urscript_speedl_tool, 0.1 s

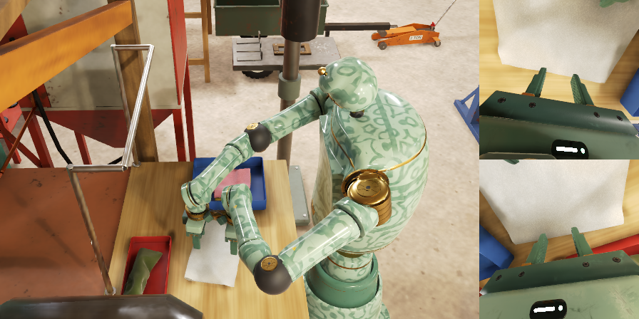R -129 1188 958, -2 100 1, -18 1 -98, 47. L -13 1185 934, -2 100 1, 18 0 98, 49. Base. Camera 1235, 0 66 75, 100 0 0

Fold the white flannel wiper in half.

speedl(in_tool([0.000, 0.009, 0.041, 0.00, -0.04, 0.00]), a=5) # right
rq_move(145) # right
speedl(in_tool([0.001, -0.006, 0.042, 0.00, 0.00, 0.00]), a=5) # left
rq_move(142) # left
set_base([0.000, 0.000, 0.00])
